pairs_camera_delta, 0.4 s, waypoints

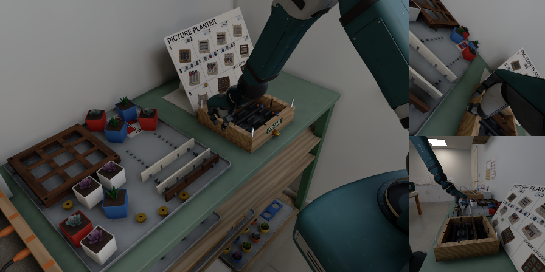R 47 -38 1019, 8 67 74, -69 -50 52, 8, tips 15 30 124, 16 63 125, 6 44 74. Base. Camera 730, -1 -76 -65

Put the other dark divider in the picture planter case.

position x=-71 y=+107 z=-94 rotation rx=-8.7 ry=-5.3 rz=+1.3 grip=-1 thumb thumb_x=+0 thumb_y=+0 thumb_z=+0 index index_x=+0 index_y=+0 index_z=+0 middle middle_x=+0 middle_y=+0 middle_z=+0
